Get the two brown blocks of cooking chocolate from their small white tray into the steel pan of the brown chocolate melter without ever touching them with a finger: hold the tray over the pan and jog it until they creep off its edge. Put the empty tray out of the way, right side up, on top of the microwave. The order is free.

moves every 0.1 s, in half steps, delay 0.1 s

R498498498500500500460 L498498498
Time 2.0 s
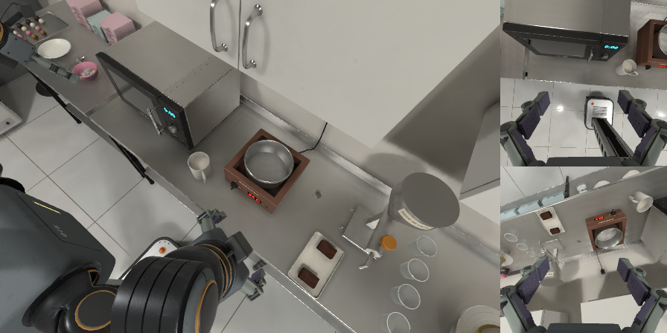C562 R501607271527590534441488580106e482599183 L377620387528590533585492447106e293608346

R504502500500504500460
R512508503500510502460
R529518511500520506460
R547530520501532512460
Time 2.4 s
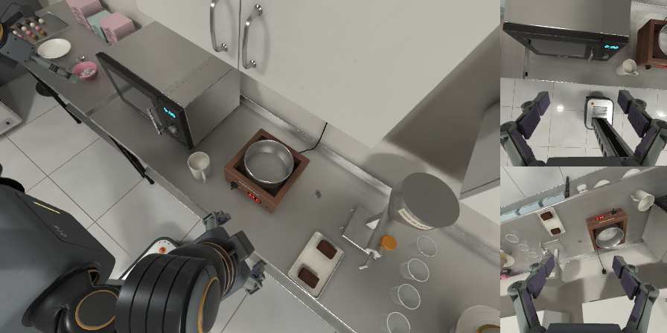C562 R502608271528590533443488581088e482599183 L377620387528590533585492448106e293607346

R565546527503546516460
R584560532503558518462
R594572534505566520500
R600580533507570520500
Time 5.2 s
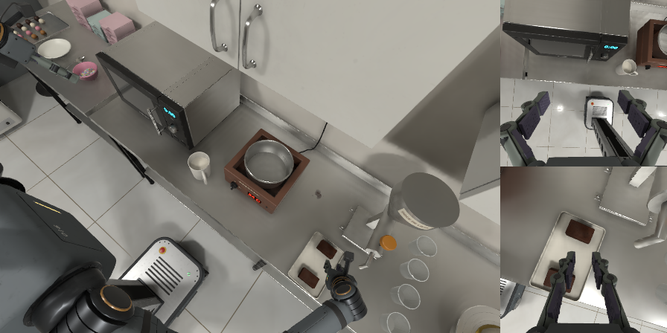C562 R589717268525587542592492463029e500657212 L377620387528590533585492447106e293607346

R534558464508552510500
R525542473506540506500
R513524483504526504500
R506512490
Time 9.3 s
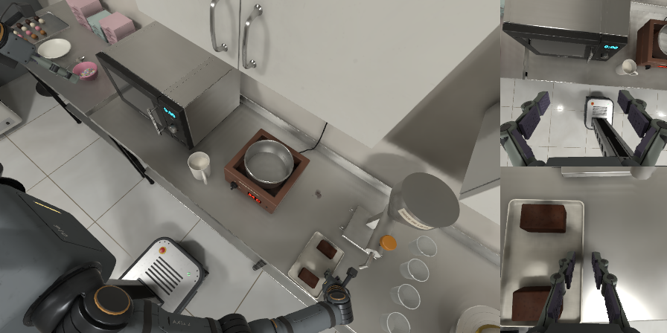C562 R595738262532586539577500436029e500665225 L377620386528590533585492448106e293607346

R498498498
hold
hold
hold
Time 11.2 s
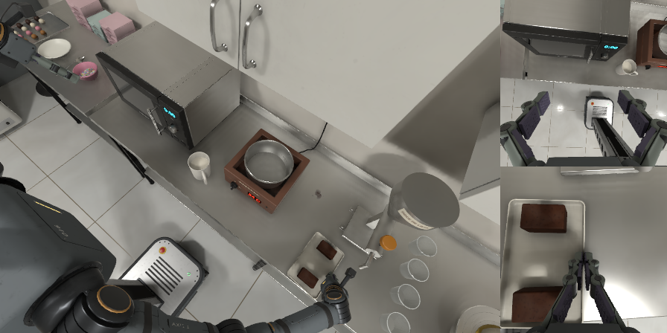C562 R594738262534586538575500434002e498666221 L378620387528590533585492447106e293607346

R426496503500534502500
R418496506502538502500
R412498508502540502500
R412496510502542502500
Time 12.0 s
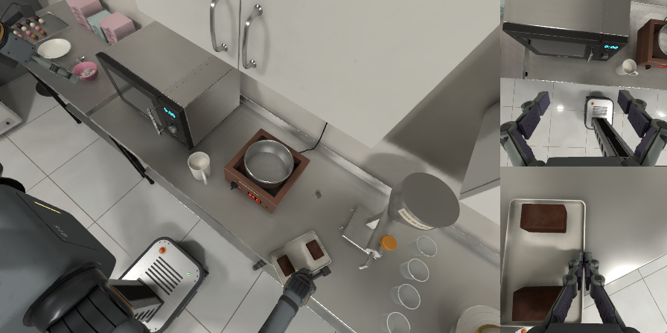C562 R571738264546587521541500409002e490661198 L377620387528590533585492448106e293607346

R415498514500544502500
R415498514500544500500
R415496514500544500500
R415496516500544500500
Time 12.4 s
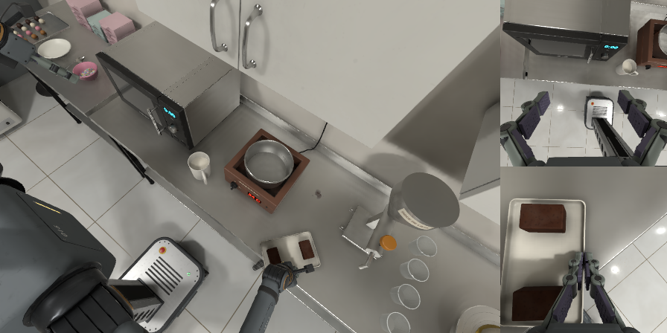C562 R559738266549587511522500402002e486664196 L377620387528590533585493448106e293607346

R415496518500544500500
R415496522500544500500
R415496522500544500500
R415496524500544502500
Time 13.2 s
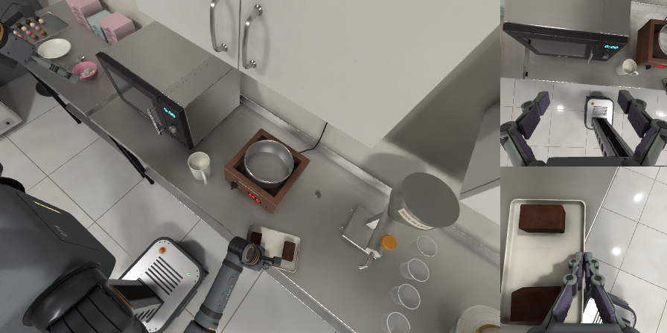C562 R531738273548587486472501404002e464688210 L377620387528590533585493448106e293607346

R417498532498542500500
R425498529500538500500
R435498525500534500500
R451498520500526502500
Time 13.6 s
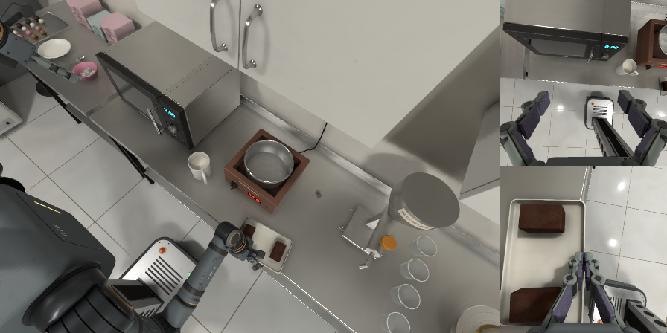C562 R518737278544587475451500413002e448696225 L377621387528590533585493448106e293607346

R465500514500518502525
hold
R490500502
R496500498500502500500
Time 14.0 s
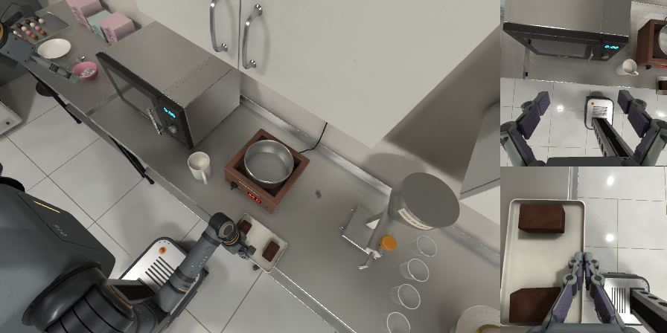C562 R511737281540587470441500420005e441698233 L377621387528590533585492448106e293607346

R498500498
hold
R500498498
R500488498502500500500
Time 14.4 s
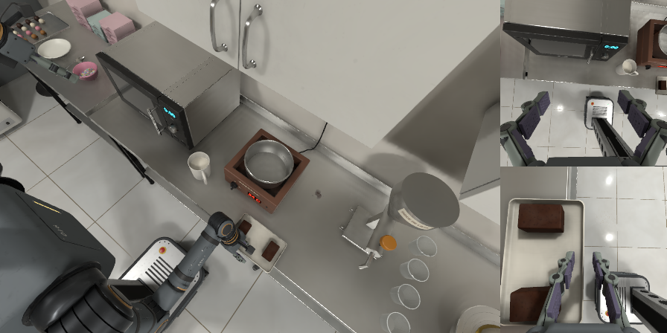C562 R511737282540587470440499420031e441698234 L377620387528590533585492448106e293607346

R498476496506498500500
R488470497518492499500
R474472499532484499500
R458478504548476500500
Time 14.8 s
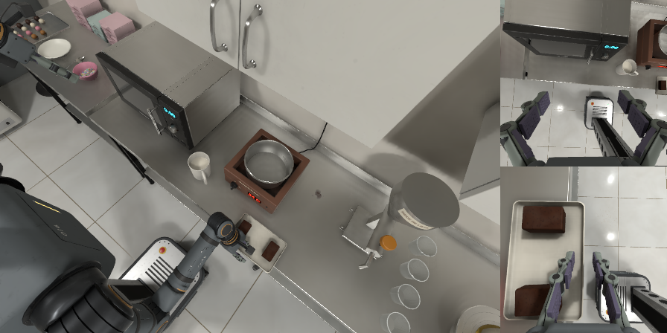C562 R510735282540587473441502419031e441698232 L377621387528590533585492448106e293607346

R444486511560470501500
R435492519566466503500
R433500525566464505500
R435506531564466505500
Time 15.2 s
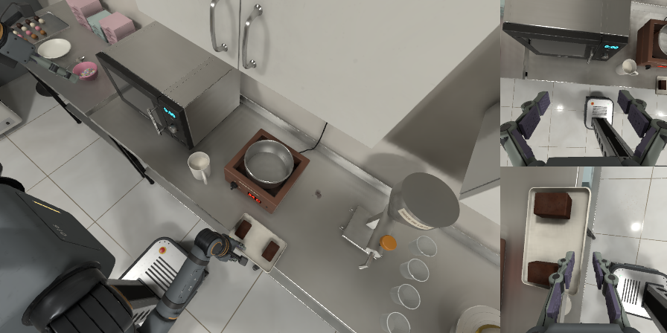C562 R503732283543590503453526416031e439693211 L377620387529590533585492447106e293607346

R437512533560468507500
R441514531558472507500
R447514526556474505500
R453512522554478502500
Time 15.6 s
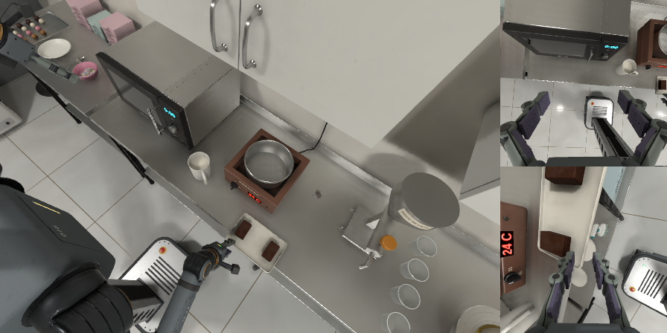C562 R495734287539585535465549420031e443680191 L377620387528590533585492448106e293607346

R461510516554482500500
R468510507554486496500
R476512501554490494500
R488514491551498488500
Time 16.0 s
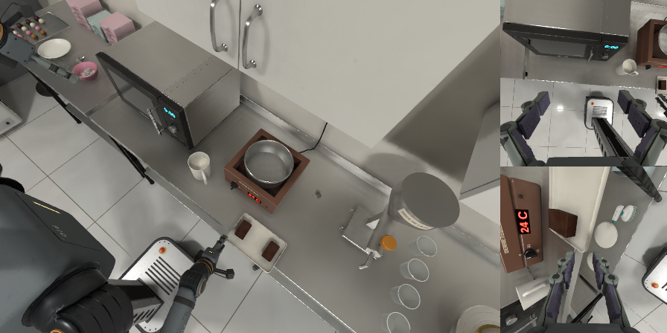C562 R487736292532569565474572436031e443671182 L377620387528590533585492448106e293607346

R497514482551504486500
R515516469551514480500
R530516459549522476500
R554518445549532472500
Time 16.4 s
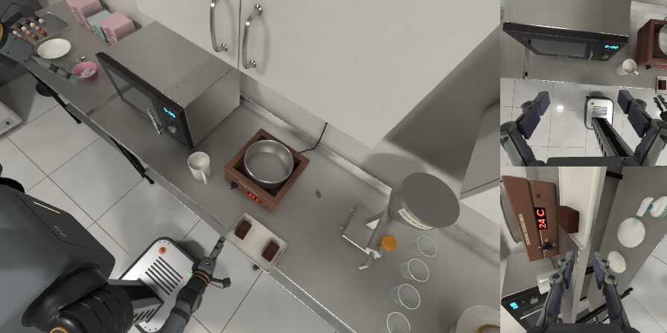C562 R486738290537546581480589459031e435670181 L377620387528590533585492448106e293607346

R573516439545540468500
R581516438541542468500
R584514444535542470500
R572512457527536477500
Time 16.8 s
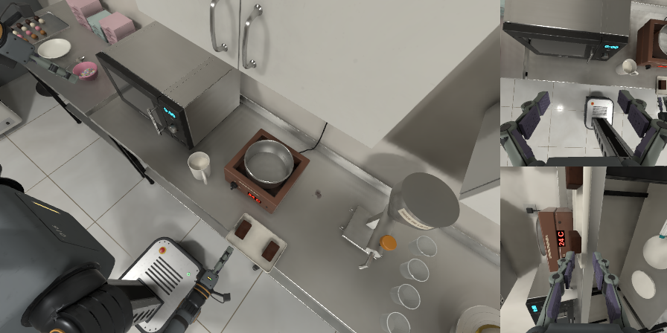C562 R496741282556518581490598485031e430675186 L377620387528590533585492447106e293607346

R557508471519528483500
R535506484
hold
R506500496502504498500
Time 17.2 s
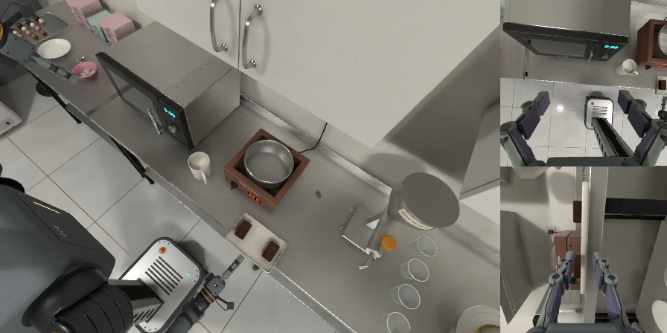C562 R506742276570501572500600499031e431682193 L377620387528590533585492447106e293607346

R502498498
hold
hold
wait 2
R500500498
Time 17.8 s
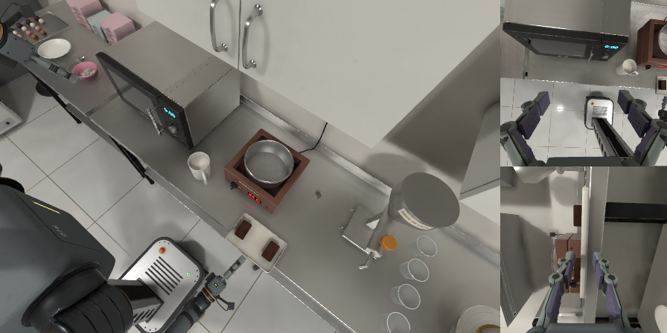C562 R506743276571500571501600499031e431682194 L377620387528590533585492448106e293607346

R502502498
hold
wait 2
R506500506
R513500511
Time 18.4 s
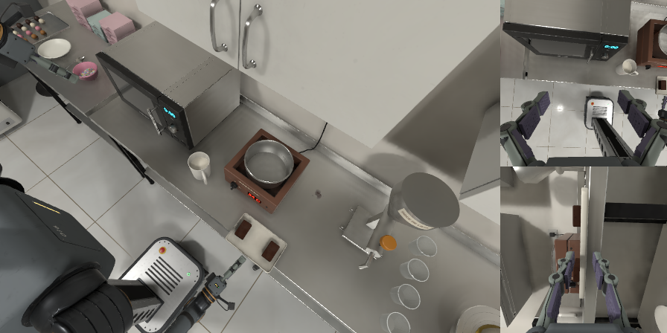C562 R507743276571500571501600499031e431682194 L377620387528590533585492448106e293607346

R519500517502500500500
R523498521
R525498523502500502500
R523498519
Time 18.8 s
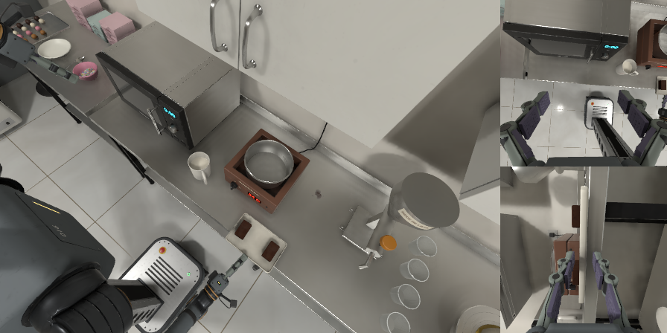C562 R509743278571500571501600500031e433684196 L377620387528590533585492448106e293607346

R515498513
hold
hold
R500498500500500500469
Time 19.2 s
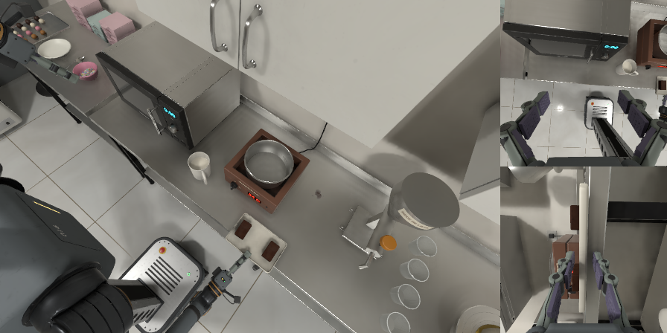C562 R512743281571500571500600500031e434685197 L377621387528590533585492448106e293607346

hold
hold
R500500498
hold
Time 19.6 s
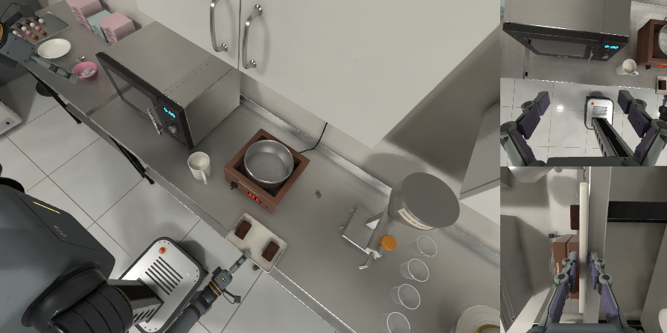C562 R512743281571500571500600500013e434685197 L377620387528590533585492448106e293607346

hold
hold
hold
R500494496
R500488496
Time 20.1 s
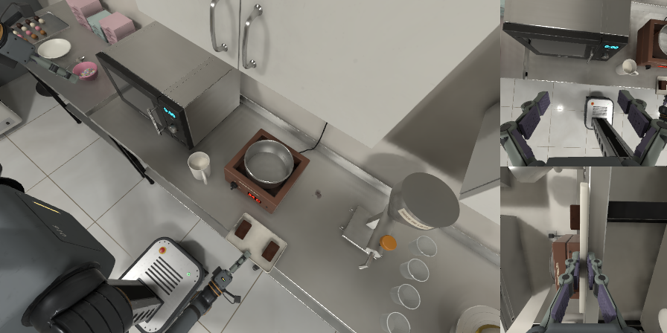C562 R512743281571500571500600500011e434685197 L377621387528590533585492448106e293607346

R502478496500500500500
R502468498500500500500
R500466498498500500500
R498466498498500500500
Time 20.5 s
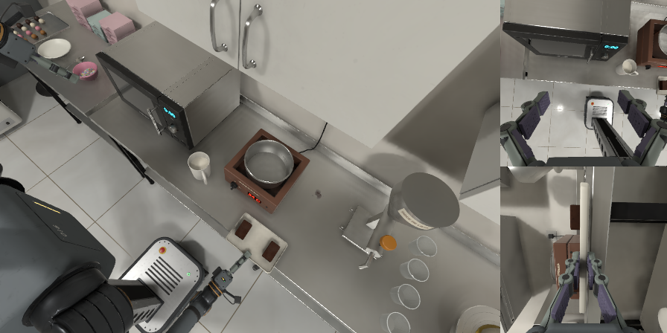C562 R512741280571502571499600499011e435684195 L377621387528590533585492448106e293607346

R498474498498500500500
hold
hold
hold
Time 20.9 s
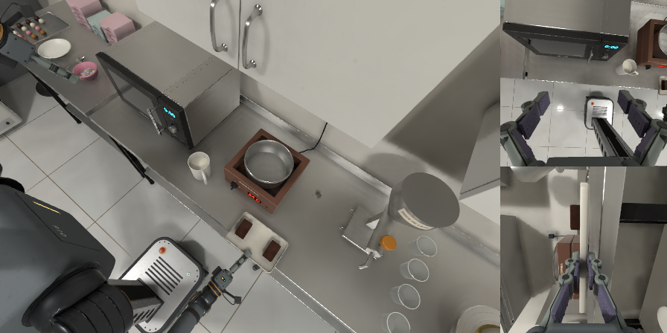C562 R512737281571503571498600497011e435681192 L377620387528590533585492448106e293607346

hold
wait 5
R494490500500498500500
R490482504498496502500
R481468513496492502500
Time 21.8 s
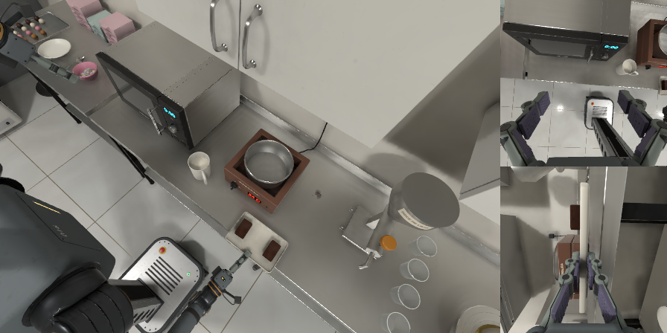C562 R512736281571504571498600497011e435681192 L377621387528590533585492448106e293607346

R473452519494488502500
R463434528494484502500
R458418534496480500500
R450402542500478498500
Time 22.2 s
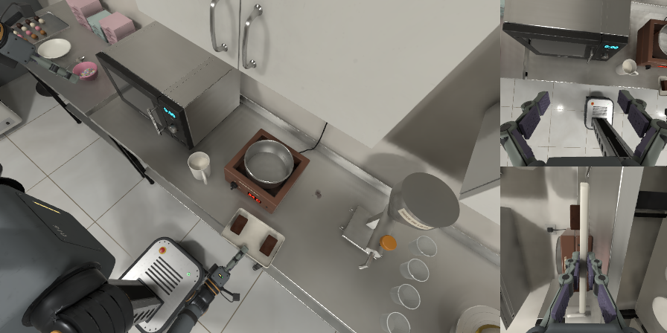C562 R508729284566508575496600493011e435677187 L377621387528590533585492448106e293607346

R446392551502476496500
R449388560504476494500
R453388570506474496500
R462396586506472496500
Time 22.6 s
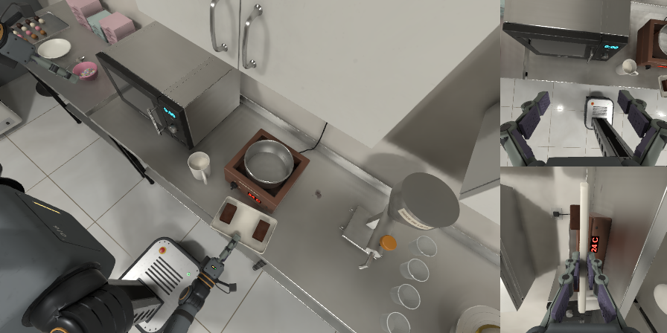C562 R500713293556508582498600492011e439670181 L377620387528590533585492448106e293607346

R472406597506472498500
R489420611504470498500
R503436620504472498500
R520452625502472498500
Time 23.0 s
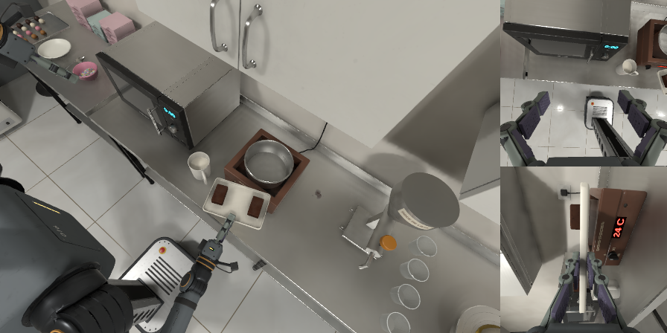C562 R496700308543506590500600493011e443672183 L377620387528590533585492448106e293607346

R532466629502476500500
R540476628502476500500
R544482628504478502500
R542488622502480502500
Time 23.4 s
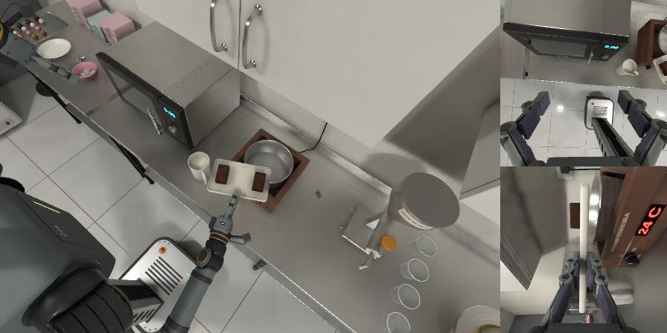C562 R501695329531506595501600493011e445687200 L377621387528590533585492448106e293607346

R539494612500484504500
R532496597500486504500
R528496579500490504500
R521498559500492502500
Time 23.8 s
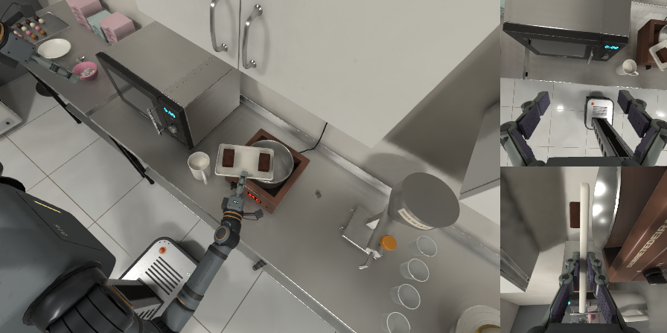C562 R507695346522507597500600493011e450695221 L377621387528590533585492448106e293607346

R516498541
R509498524
hold
hold
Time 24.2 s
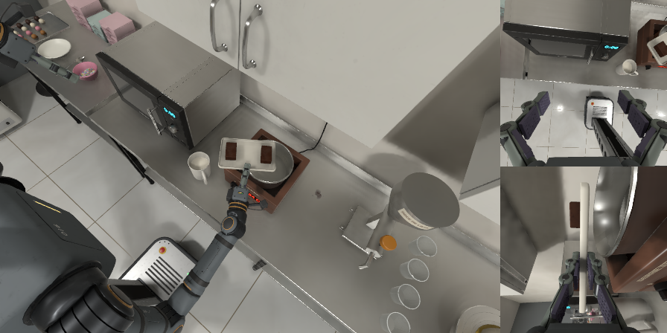C562 R510695353519507598500600492011e452697230 L377620387528590533585492448106e293607346

hold
R500498498
hold
R500498498500500502500
R498492496500500510500
R492486496499500520500
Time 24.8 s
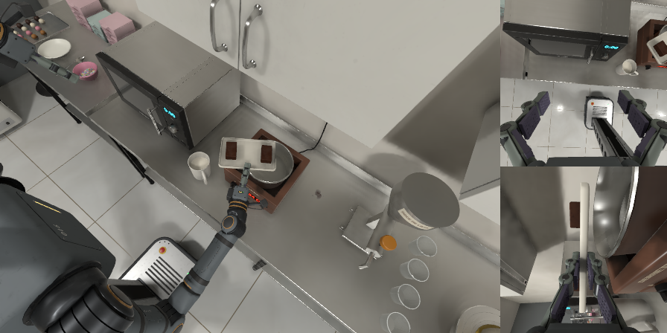C562 R510695354519508598499600492011e452697231 L377620387528590533585492448106e293607346

R478480493499500530500
R466476492498500534500
R466478492499500530500
R478482493501500522500
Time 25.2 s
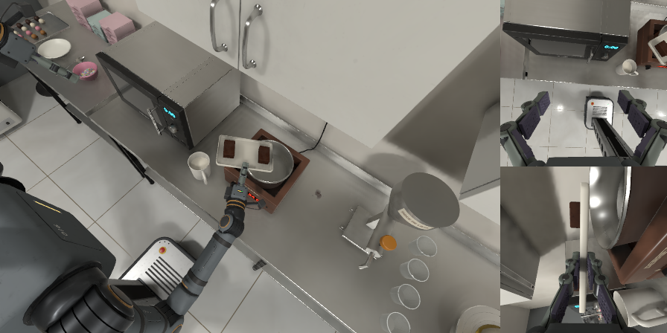C562 R506693353518513598484598490011e451697231 L377620387528590533585492448106e293607346

R514486493503500514500
R544490494503500512500
R548490494502502510500
R528490495500502510500
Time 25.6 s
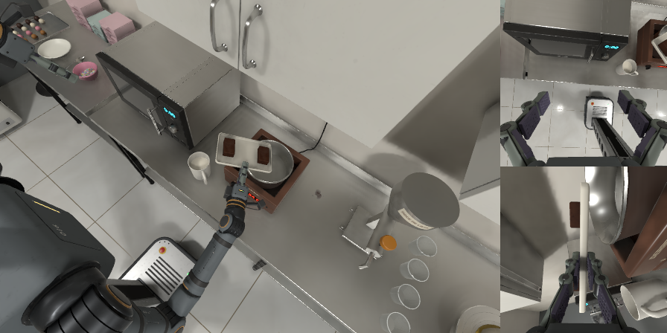C562 R508691352516514598475596491011e453697230 L377620387529590533585492448106e293607346

R482490495500502508500
R446490496500502508500
R442490497502500508500
R466490496502500510500
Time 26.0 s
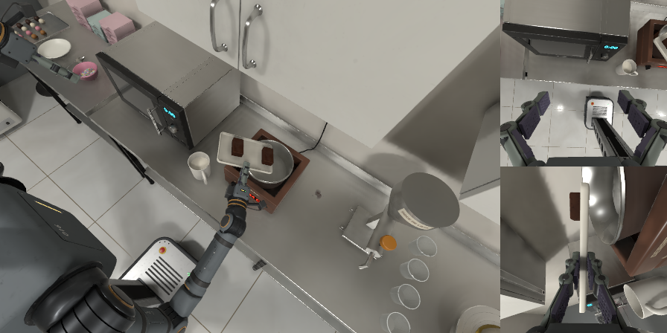C562 R506690352517515597470595490011e454696230 L378620387528590533585492448106e293607346

R512488495502498510500
R548490494503500512500
R550488494503500514500
R528486493503502516500
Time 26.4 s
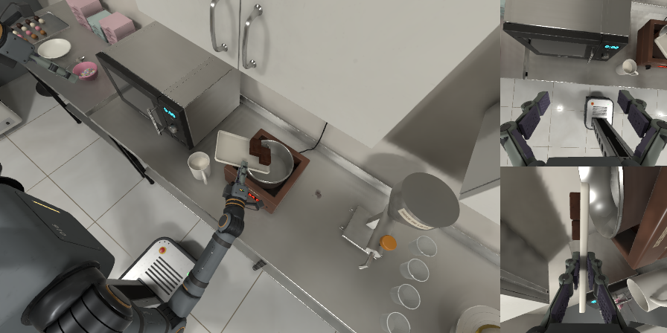C562 R507689352515516598464593491010e454696229 L377621387529590533585492447106e293607346

R494482492503502520500
R472478493505502526500
R472474493505502532500
R484472493506502540500
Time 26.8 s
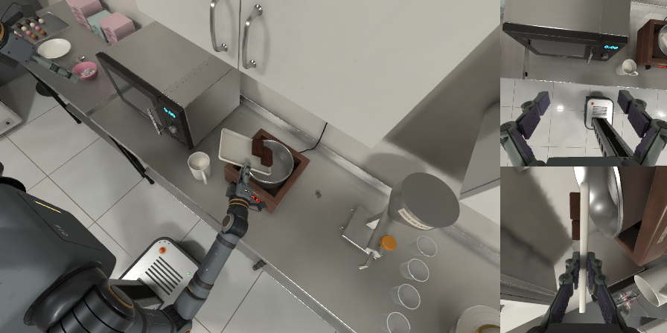C562 R507687351514517598453588492010e457695228 L377620387528590533585492448106e293607346

R498470492504504544500
R508470492506504546500
R512470493506504546500
R512470493506504548500
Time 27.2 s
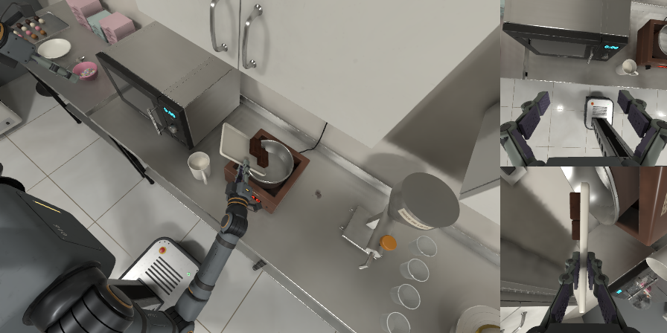C562 R507683350512518598433574495010e460695227 L377620387528590533585492448106e293607346

R514470493506504548500
R518472495504504548500
R526476495504504546500
R536478496504504546500
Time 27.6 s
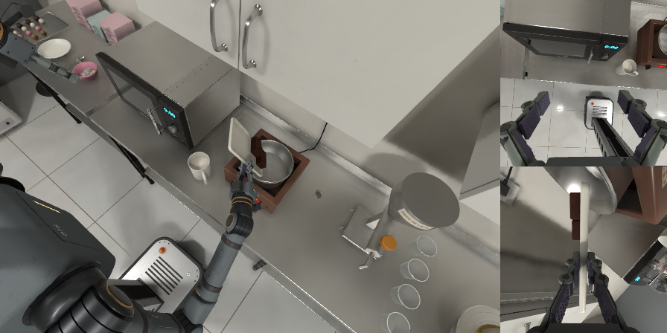C562 R509678350509519598416554497010e466692226 L377620387528590533585492447106e293607346

R544482496504504542500
R548484498506504536500
R542488496503504528500
R526490497503504522500
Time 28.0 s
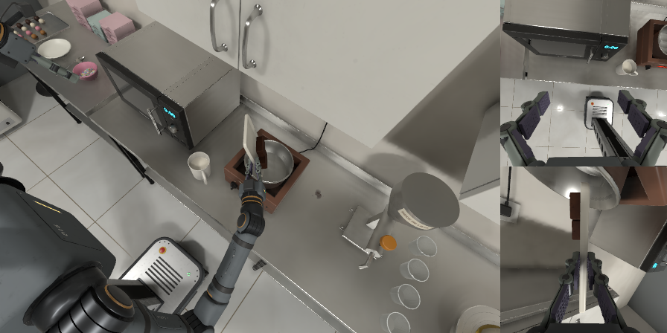C562 R516676350506519598406534499010e474689225 L377620387528590533585492447106e293607346

R492492498503504518500
R464494498503502516500
R462494498503502514500
R482494497503500512500
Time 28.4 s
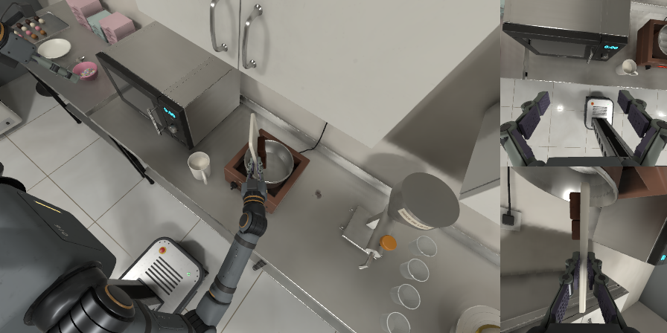C562 R515676350506519598403523502010e475688225 L377620387528590533585492448106e293607346

R524496497503500512500
R556496497502500510500
R558496497500500510500
R538496496500502510500
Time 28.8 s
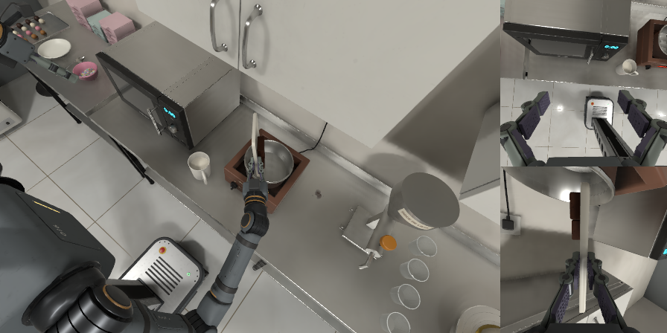C562 R518675350505519598401517501010e476687226 L377620387529590533585492448106e293607346

R494496496500502510500
R462494498502502508500
R458494498502502508500
R478496497500502508500
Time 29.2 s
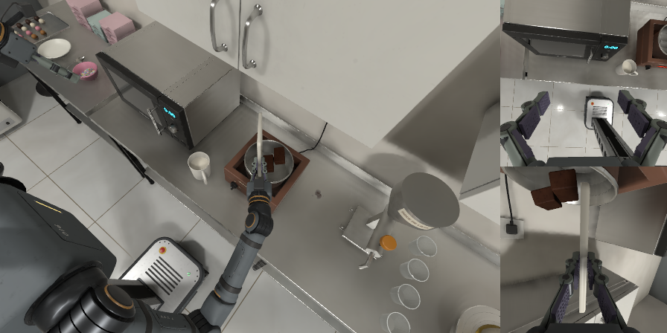C562 R519675350504519598401512502010e478686226 L378620387528590533585492448106e293607346

R508498498500500508500
R530500499500500508500
R530500499
hold
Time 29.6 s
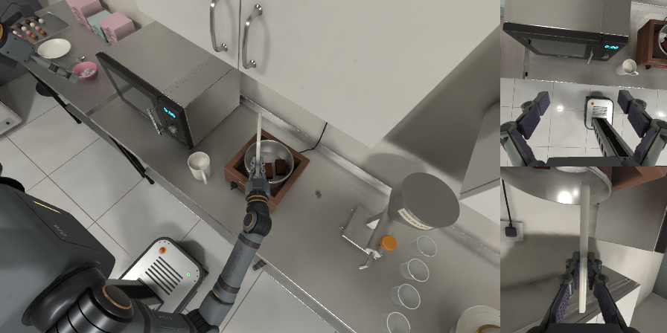C562 R519675350504519598400508502010e477687226 L377620387528590533585492448106e293607346

R506496496
hold
R498496496500500500500
hold
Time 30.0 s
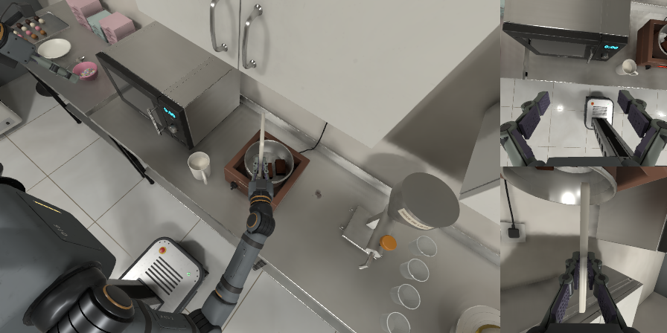C562 R520675350504519598400507503010e479686226 L377620387528590533585492448106e293607346

hold
R498496500500498496500
R494492502502498492500
R488486505503496484500
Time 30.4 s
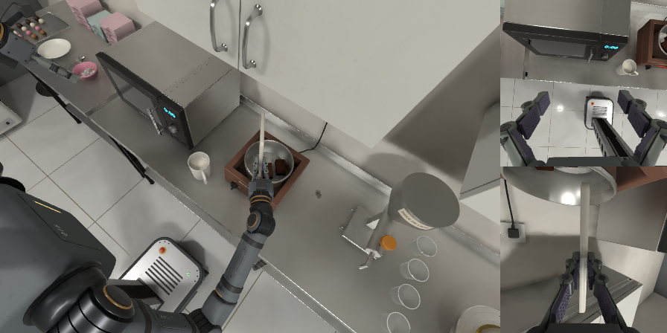C562 R520675350504519598400508502010e479686226 L377620387528590533585492448106e293607346

R482480509503494476500 L498500496500500500460
R477476513504490466500 L502504500496496496460
R473474517504488460500 L510512506492492490460e520558545
R469476517504488456500 L527526513483486483500e529580563
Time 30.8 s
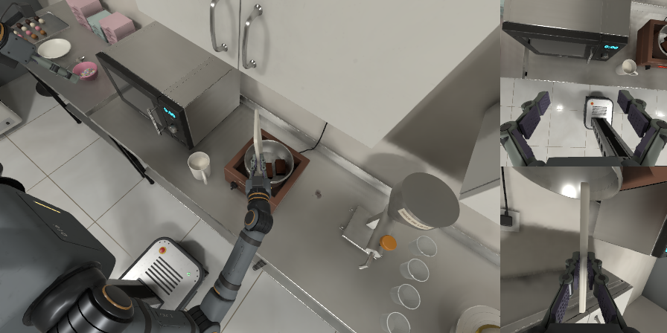C562 R518672352503518598402521499010e478687228 L377621387529590532585491448103e293607346

R467478520504488454500 L543538520475480475460e543602572
R467482522504488452500 L561552525464470468460e557612573
R465484520506486452500 L577558524458462462460e580634576
R467486518506486450500 L589558524454456460465
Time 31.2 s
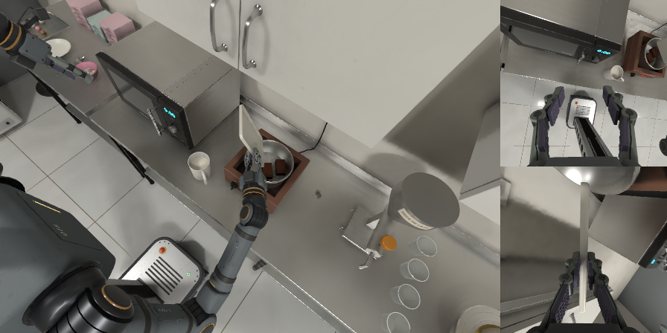C562 R513669355501516599411545493010e475689233 L385627390538590523588472461062e299621356

R467488516504486452500 L595556524452452462500
R467488516504488452500 L597550526452448464500
R467490516504488452500 L597544526450446468500
R465490516504488452500 L597540526451444470500
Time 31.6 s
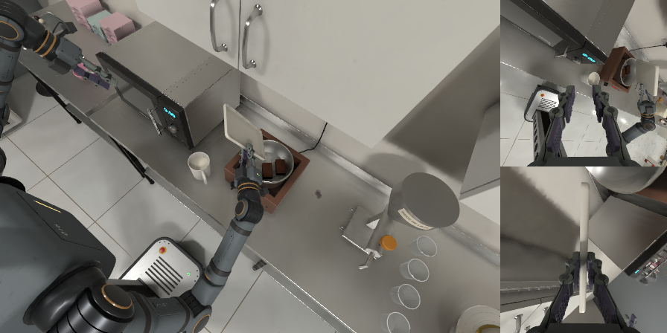C562 R507668359498514599427567488010e471692237 L399636395552585511586448495030e315643366

R465490516504488452500 L597534524451442474500
R465490516504488452500 L601532523451442476500
R465490516506488452500 L603528523451442478500
R467492516506488452500 L607526521451440478500
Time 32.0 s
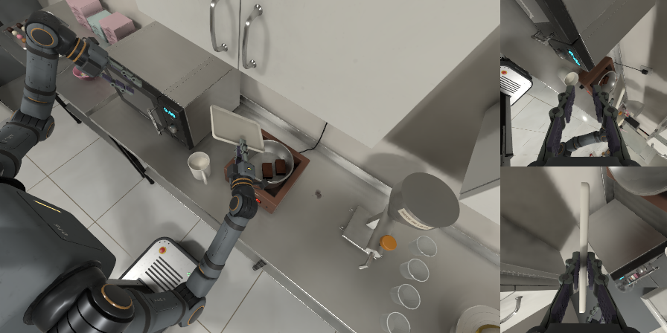C562 R502667362495514599448584486010e466694242 L415642399561579506573442536030e336659369

R467492516504486452500 L607524521451440480500
R465492516504486452500 L609520517451440482500
R465492514504488452500 L611518515449440486500
R465492514504488452500 L615514511449440488500
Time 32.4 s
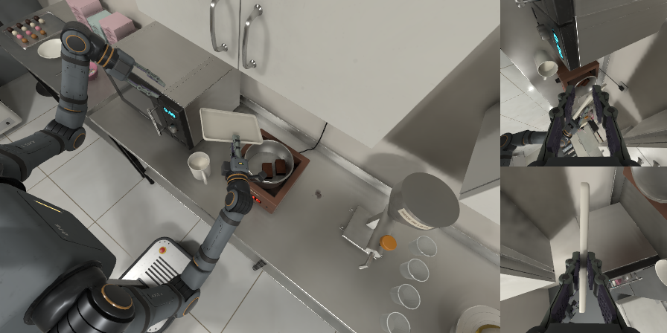C562 R497666365492514599473595485010e461695248 L432646403567574505550451571030e356667366

R467492514504488452500 L617512509450440490500
R469492513504488456500 L618512505450438492500
R474492511504490462500 L618512501448438494500
R480494507503492472500 L620514497448438496500
